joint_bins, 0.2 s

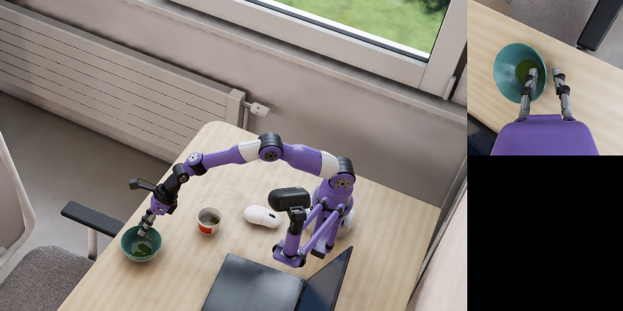R joints -30 58 59 -15 31 15, 443 322 787, 32 44 -84, 49 -84 -26, 27. Camera -193 1285 2300, 26 -64 -72, -89 -44 8

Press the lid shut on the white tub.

129 120 135 127 129 128 84
